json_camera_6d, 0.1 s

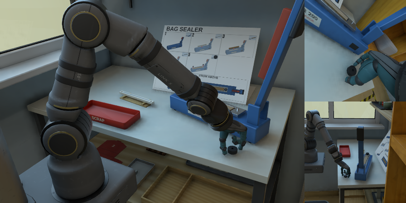R 232 136 761, 8 90 44, 95 -20 25, 25, tips 12 13 105, 13 65 105, 6 37 57. Base. Camera 484, -7 -90 -43
{"arm": {"position": [0.232, 0.136, 0.761], "rotation": [-0.317, -0.395, 0.862, 0.945, -0.205, 0.254], "gripper": 0.025, "thumb": [0.012, 0.013, 0.105], "index": [0.013, 0.065, 0.105], "middle": [0.006, 0.037, 0.057]}, "base": [0.000, 0.000, 0.000]}

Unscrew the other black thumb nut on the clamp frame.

{"arm": {"position": [0.230, 0.127, 0.757], "rotation": [-0.317, -0.395, 0.862, 0.945, -0.205, 0.254], "gripper": 0.026, "thumb": [0.013, 0.013, 0.105], "index": [0.013, 0.065, 0.105], "middle": [0.005, 0.037, 0.062]}, "base": [0.000, 0.000, 0.000]}
